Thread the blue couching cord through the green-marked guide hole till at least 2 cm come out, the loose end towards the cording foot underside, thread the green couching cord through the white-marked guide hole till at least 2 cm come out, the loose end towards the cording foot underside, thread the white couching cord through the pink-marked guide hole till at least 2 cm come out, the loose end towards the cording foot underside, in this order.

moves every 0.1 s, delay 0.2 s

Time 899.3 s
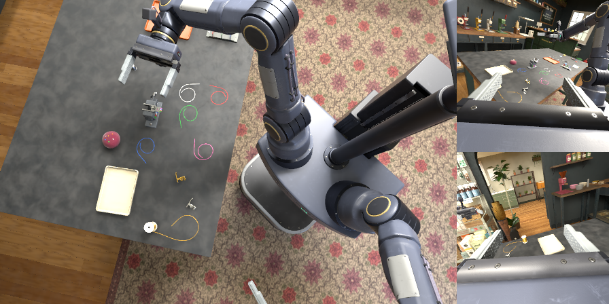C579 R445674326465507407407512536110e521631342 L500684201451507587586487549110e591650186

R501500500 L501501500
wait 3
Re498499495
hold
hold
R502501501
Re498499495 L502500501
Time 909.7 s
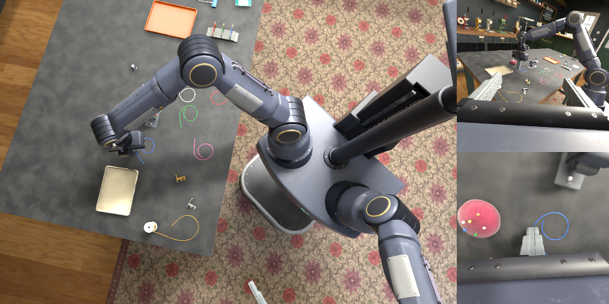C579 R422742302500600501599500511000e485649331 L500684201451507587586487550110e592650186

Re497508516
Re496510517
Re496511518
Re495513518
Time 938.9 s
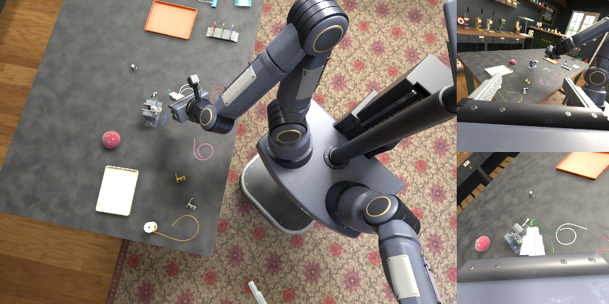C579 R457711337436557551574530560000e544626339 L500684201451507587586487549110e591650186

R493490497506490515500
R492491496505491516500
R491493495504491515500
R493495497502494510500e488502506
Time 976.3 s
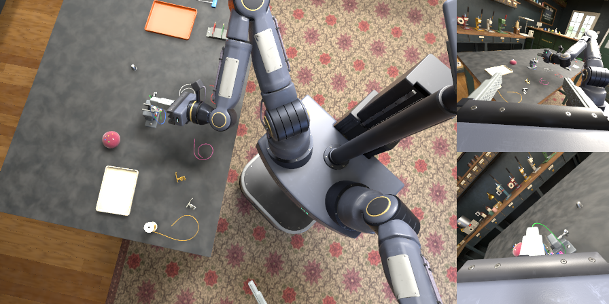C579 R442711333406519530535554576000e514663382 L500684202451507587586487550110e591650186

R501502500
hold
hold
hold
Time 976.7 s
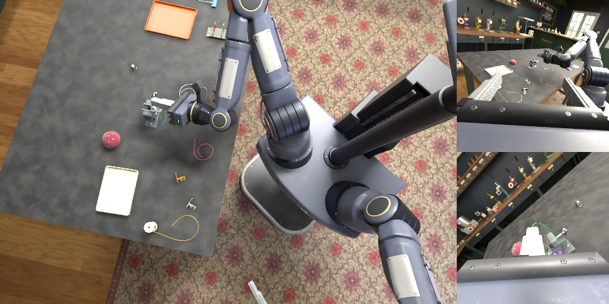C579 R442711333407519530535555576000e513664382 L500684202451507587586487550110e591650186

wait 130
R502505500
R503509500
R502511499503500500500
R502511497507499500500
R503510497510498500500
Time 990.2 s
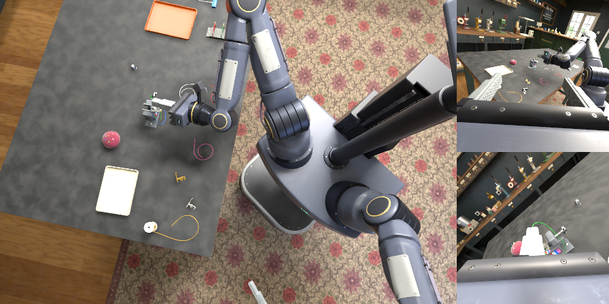C579 R443713333406519530535555576000e512665382 L500684201451507587586487550110e591650186

R503509498511498500500
R503509498512499500500
R503509499511499500500
R502509500508499500500
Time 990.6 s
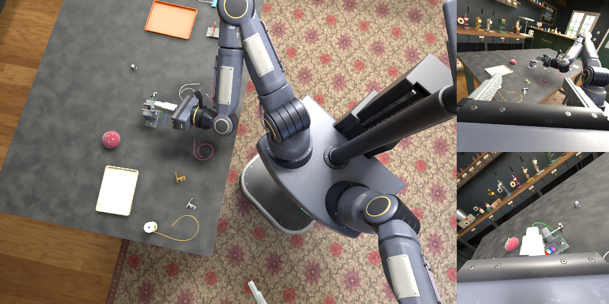C579 R443718331406514530533542585000e502668378 L500684202451507587586487550110e592650186

R502508501505500500500
hold
R501502500501500500500
hold
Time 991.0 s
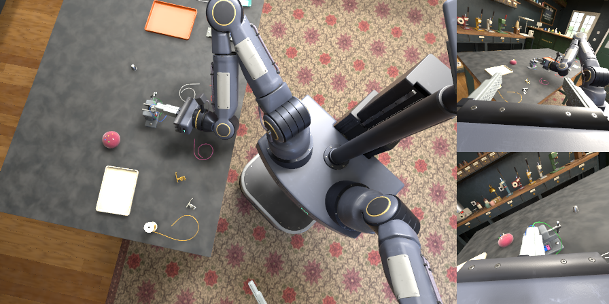C579 R444721331406511531533532589000e498671377 L500684202451507587586487550110e592650186

hold
hold
hold
R502501500500500500509
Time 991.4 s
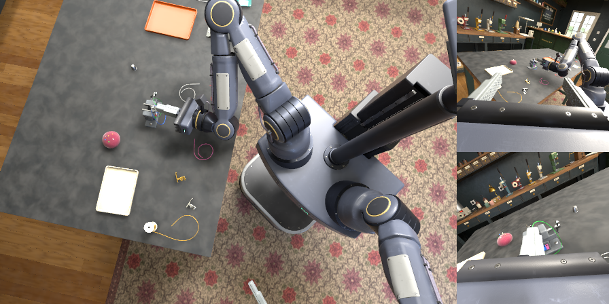C579 R444721331405510531533532589000e498671377 L500684202451507587586487550110e592650186

Re502493498
hold
hold
hold
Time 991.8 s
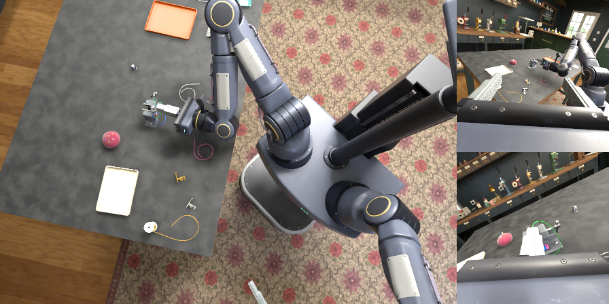C579 R444721331405511531533531589004e498671377 L500684202451507587586487550110e592650186

R505500499
R510500497500500501522
R514501495
R515501496
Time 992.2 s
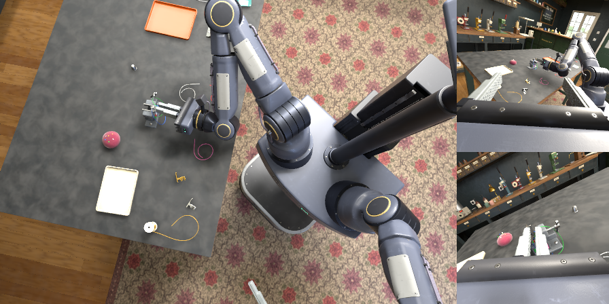C579 R445721331405511531533531589008e498670377 L500684202451507587586487550110e592650186

R510501498
R504501499
hold
hold
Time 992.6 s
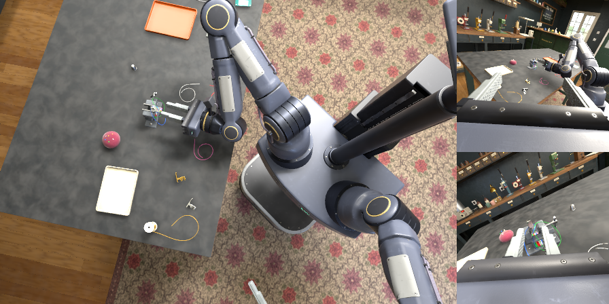C579 R450721330405510531532532589030e495673376 L500684202451507587586487550110e592650186

hold
R500496501498498493480
R501490501497496487500e560434495
R505490500497495486500e569431487
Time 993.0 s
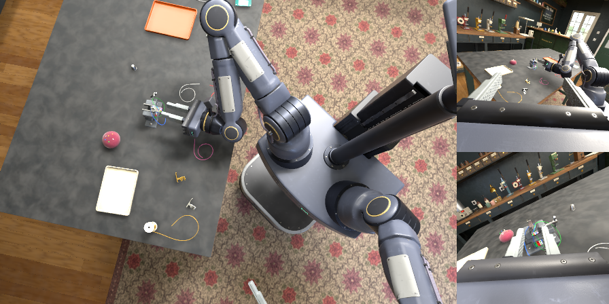C579 R450721329405510531532532589030e495673376 L500684202451507587586487550110e592650186

R504495498497495487500e562452486
R502497498497496488500e554473496
R503497499497496487500
R503495501496495484500
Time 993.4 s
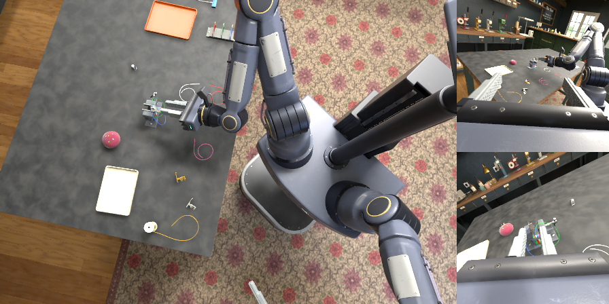C579 R450717330408530524533529590016e520649373 L500684201451507587586487549110e591650186

R503493502496495483500
R504493502496495484500
R505494501495494483500
R505495502495495483500e515511509
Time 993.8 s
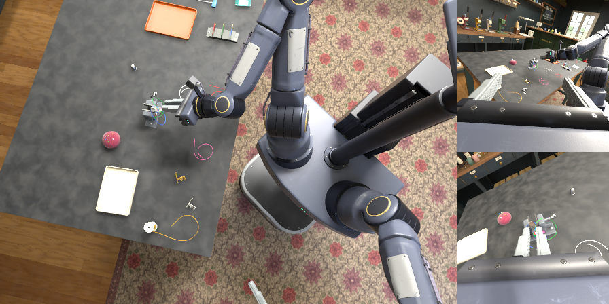C579 R452714330417554516534525591010e543651379 L500684202451507587586487549110e591650186

R506495503496495482500e505510508
R507495503496495482500e499508507
R508496504496496482500e495506505
R508496504496496482500e491504503
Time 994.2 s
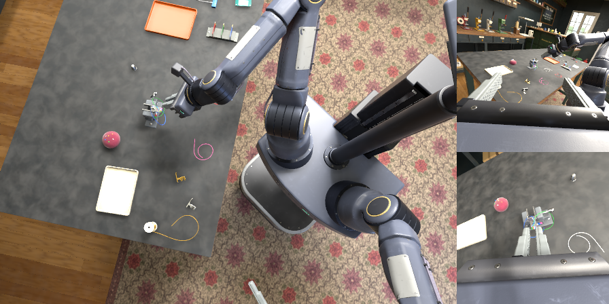C579 R454711331434575506533523591010e547655383 L500684201451507587586487549110e591650186

R508495505496496482500e489503502
R509495506496496482500e487501500
R510496507497496481500e486498498
R510496508497497482500e486496496
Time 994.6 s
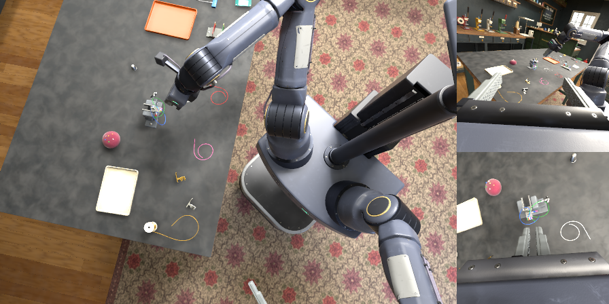C579 R456709333453588498534520592010e544657384 L500684201451507587586487550110e591650186

R511496510497497482500e487496496
R512497512498497482500e487496495
R514500520501495485500
R517505530504492489500
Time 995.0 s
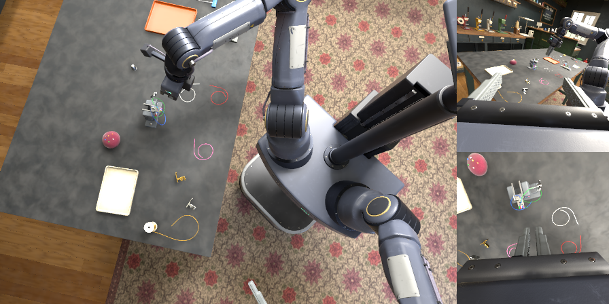C579 R460706336479597492533515593010e538656383 L500684201451507587586487550110e591650186

R520515536506488493500
R520526537507485496500
R517536533506484498500e514522516
R514542528503484500500e513527518
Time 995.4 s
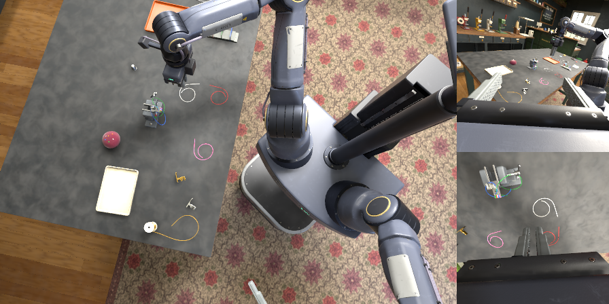C579 R468710350499600496521504598010e541660386 L500684202451507587586487549110e592650186

R510540519501486500500e510524514
R506534511500491500500e507518510
R503521504500495500500
hold
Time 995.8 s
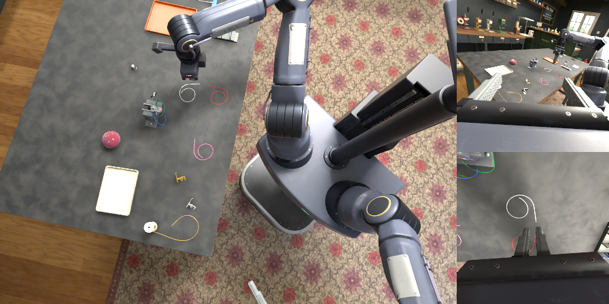C579 R473727361500600500499500600010e545671393 L500684202451507587586487550110e591650186

hold
R501500500
hold
R500503500
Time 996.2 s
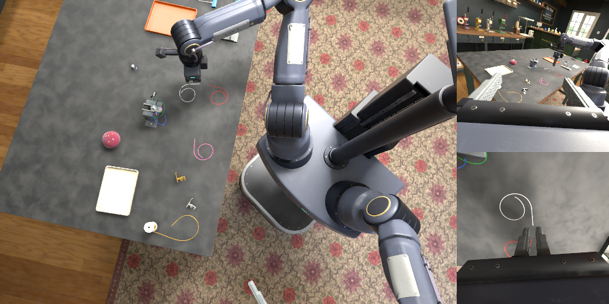C579 R473731361500600500496500600010e545672393 L500684202451507587586487550110e591650186

R496512500500501501500
R493519500500502502500
R495520501
R498516500
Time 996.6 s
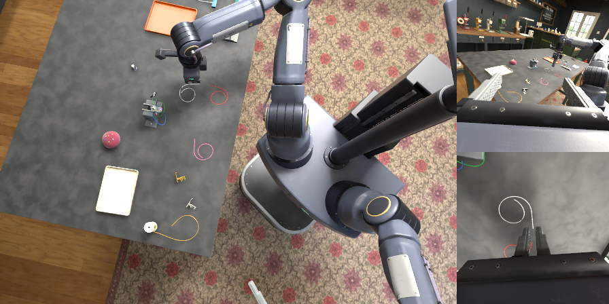C579 R471735361499600500497500600010e543673394 L500684202451507587586487550110e591650186

R500513500
R501509500
R501507500
R501505500
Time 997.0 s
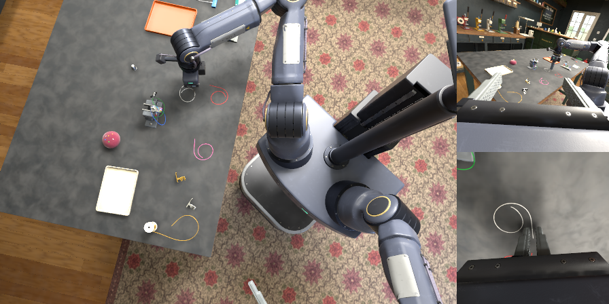C579 R471741361499600500498500600010e542675394 L500684202451507587586487550110e591650186

R501503500
R501503500
hold
hold
R496502501500502500500
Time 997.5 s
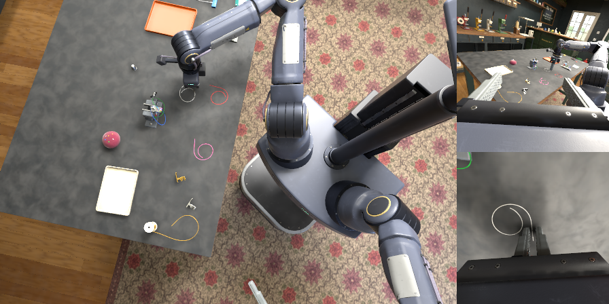C579 R471742361499600500498500600010e542675394 L500684202451507587586487550110e591650186

R490502501
R486501500500494501500e488504501
R487502500500485501500e488509503
R491502499500482501500e490508502
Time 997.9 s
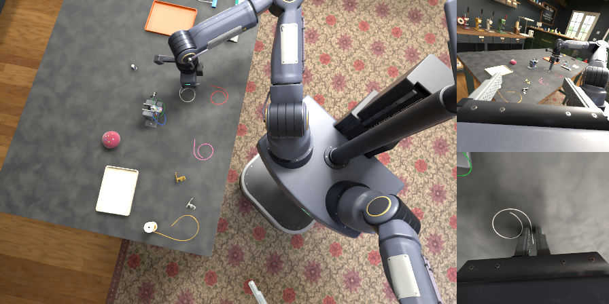C579 R467742361499600500495500600010e538676395 L500684201451507587586487550110e591650186

R492501499500482501500e492506501
R494501499500482500500e493506501
R494502499500482500500
R495502498500484501500
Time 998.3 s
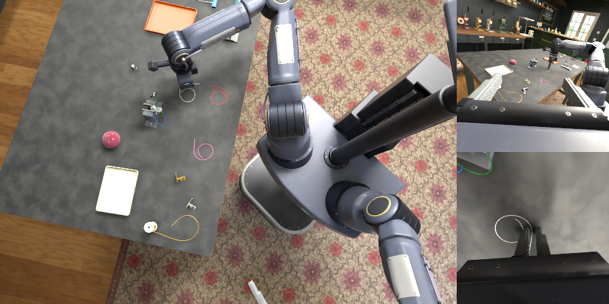C579 R463742361499600500468500595010e534679395 L500684201451507587586487550110e591651186

R497502498500486501500
R496502497500486501500
R496502498500486500500
R496502498500487500500
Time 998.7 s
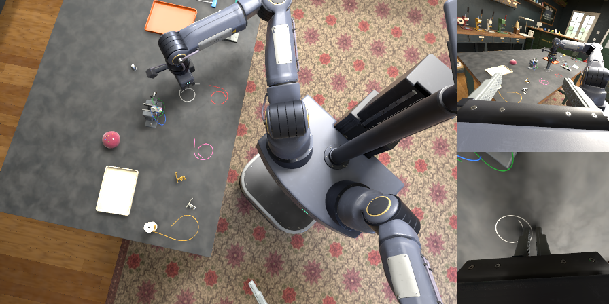C579 R461742360499600500447500585010e532681396 L500684202451507587586487550110e591650186

R497502498500488501500
R498502498499492501497
hold
hold
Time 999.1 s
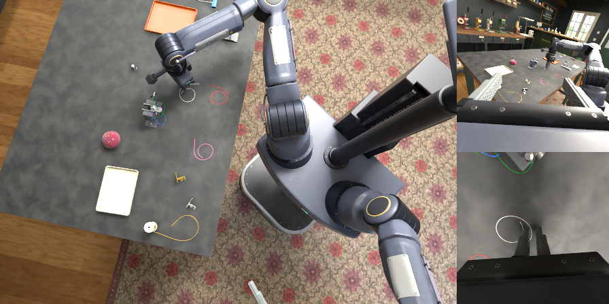C579 R460742359499600499433500575010e530682396 L500684202451507587586487550110e591650186

hold
hold
R501502500500500500497
hold
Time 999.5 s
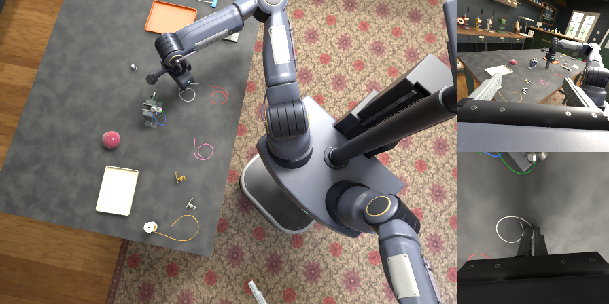C579 R460742359499600499433500574004e530683396 L500684202451507587586487550110e591650186

hold
hold
hold
R501494499
R501487499499501502500
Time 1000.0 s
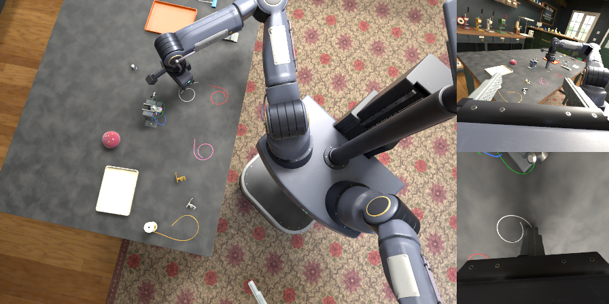C579 R460742359499600499433500574000e530682396 L500684202451507587586487550110e591650186

R500480498497502508500e515498502
R498477497495503513500e523504505
R497478496494504516500
R496480495494503516500
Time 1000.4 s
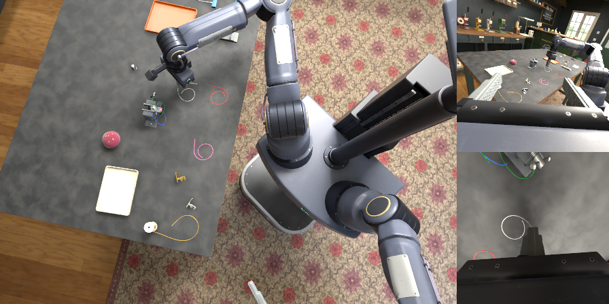C579 R459736358491600496435497576000e532682396 L500684202451507587586487549110e591650186

R496481494494503517500
R496483494494502517500
R496484494494502517500
R496485494495501517500
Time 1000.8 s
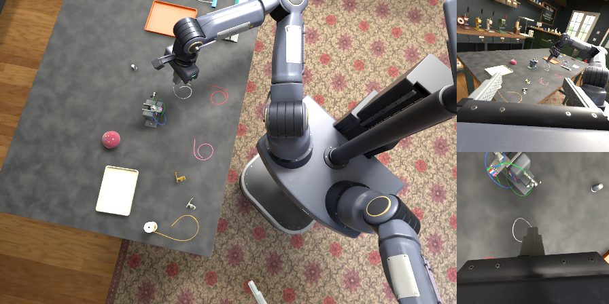C579 R457726356464592488441487579000e546687399 L500684202451507587586487549110e591650186

R496485494495501517500
R496485493495501517500
R496486492496500517500e517515500
R496486492496500518500e521510498
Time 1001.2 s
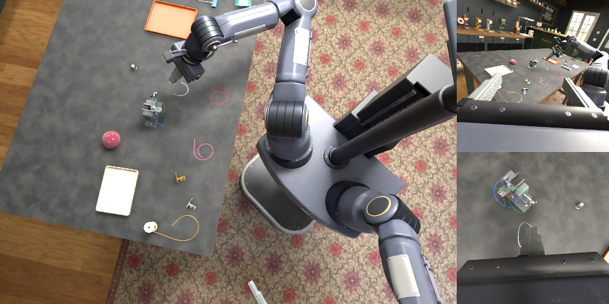C579 R454719353441579482447479582000e555695400 L500684202451507587586487549110e591650186

R496486491496499518500e522504496
R496486491496499518500e520502495
R496487490496499517500e519502496
R496487490497498518500e518503496
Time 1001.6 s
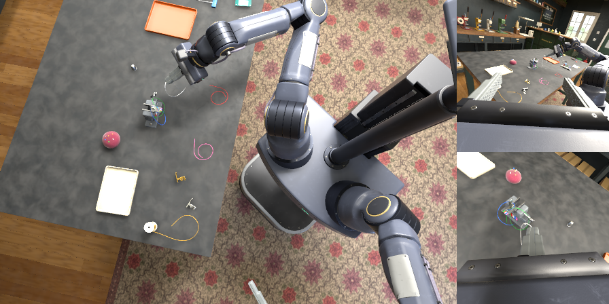C579 R452712349423559477453470583000e564698398 L500684202451507587586487549110e591650186

R496487489497498518500e515501496
R496488488497498517500e510500497
R496490486498497518500e506503498
R496491484498496518500e500512501
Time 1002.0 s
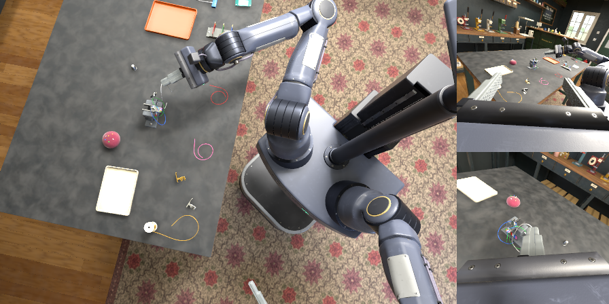C579 R450707345412539473459463583000e570699397 L500683202451507587586487549110e591650186

R495493483498496517500e490530505
R494496483498496516500e484542505 Le501499501
R494501484499497514500e485530504
R495506487499498511500e487511501
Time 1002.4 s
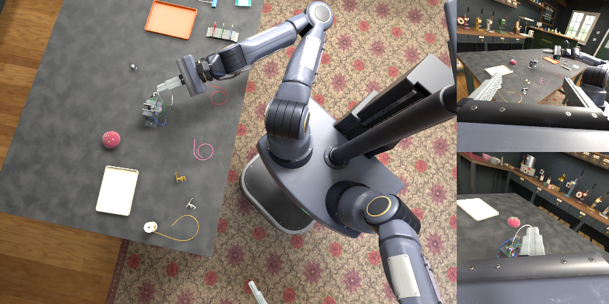C579 R448703337406511466465455582000e567712398 L500684202451507587586487550110e591650186

R496509489500498508500e489502501
R497510492e492499502
R498509496e495498502
R499506499e497496501
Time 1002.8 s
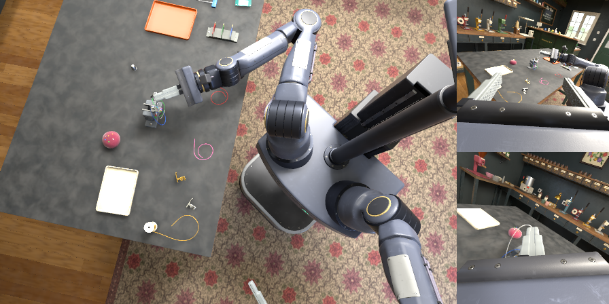C579 R445706332407500464469451582000e563717399 L500684202451507587586487550110e591650186

Re499495501
hold
hold
hold
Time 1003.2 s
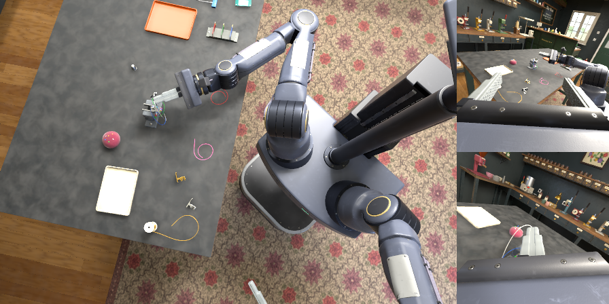C579 R445707331407500464469451581000e562717399 L500684201451507587586487550110e591650186

hold
hold
hold
hold
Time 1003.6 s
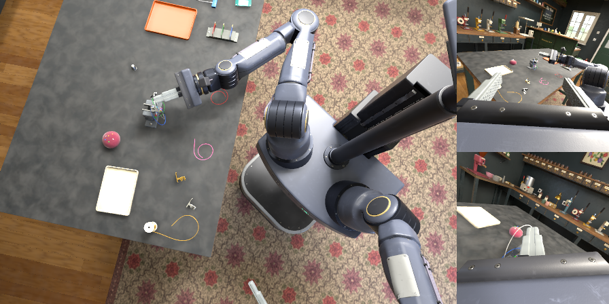C579 R445707332407500464469451581000e562717399 L500684202451507587586487550110e591651186

hold
hold
hold
hold
